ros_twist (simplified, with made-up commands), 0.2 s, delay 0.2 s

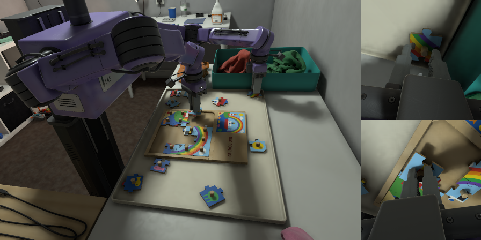R 364 99 50, -1 0 -100, 76 -65 -1, 11. L 584 298 42, 0 0 -100, -21 98 0, 30. Base. Camera 575 -615 534, -29 76 -58, 95 29 -10

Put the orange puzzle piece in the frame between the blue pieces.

right_twist: {linear: {x: -0.001, y: 0.001, z: -0.026}, angular: {x: 0.00, y: 0.00, z: 0.00}}
right_gripper: {position: 0.007}
left_twist: {linear: {x: 0.002, y: 0.000, z: -0.018}, angular: {x: 0.00, y: 0.00, z: 0.00}}
left_gripper: {position: 0.025}
cmd_vel: {linear: {x: 0.000, y: 0.000}, angular: {z: 0.00}}
